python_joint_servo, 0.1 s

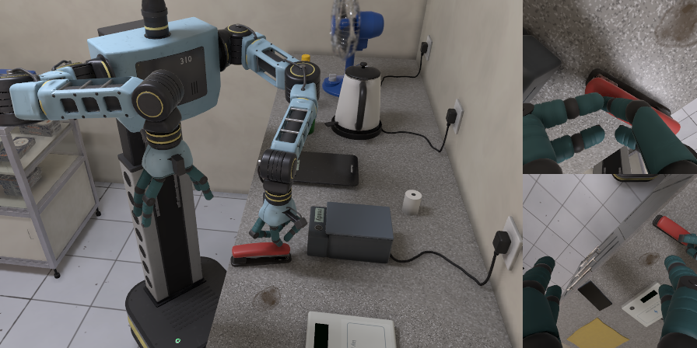R joints 115 41 -101 82 -72 98 130, 523 -224 287, 0 0 -100, 0 100 0, 112, tips 19 -66 131, 19 66 131, -19 66 131, -19 -66 131. L joints 85 9 -99 64 -91 79 -34, 540 18 58, 1 0 -100, 0 -100 0, 0, tips 1 -5 130, 19 -13 106, -19 -13 106, -19 13 106. Torso joints 787. Camera 1181 -504 837, -66 49 -57, 60 80 0
right.servo_j([2.010, 0.720, -1.765, 1.434, -1.260, 1.714, 2.275])
right.gripper.move(0.112)
right.move_thumb(0.019, -0.066, 0.131)
right.move_index(0.019, 0.066, 0.131)
right.move_middle(-0.019, 0.066, 0.131)
right.move_ring(-0.019, -0.066, 0.131)
left.servo_j([1.480, 0.153, -1.724, 1.114, -1.587, 1.371, -0.600])
left.gripper.move(0.000)
left.move_thumb(0.001, -0.005, 0.130)
left.move_index(0.019, -0.013, 0.106)
left.move_middle(-0.019, -0.013, 0.106)
left.move_ring(-0.019, 0.013, 0.106)
torso.move(0.787)

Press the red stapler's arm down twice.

right.servo_j([2.011, 0.718, -1.764, 1.431, -1.260, 1.716, 2.273])
left.servo_j([1.496, 0.160, -1.717, 1.127, -1.574, 1.393, -0.597])
left.move_thumb(0.001, 0.003, 0.133)
left.move_index(0.019, -0.014, 0.106)
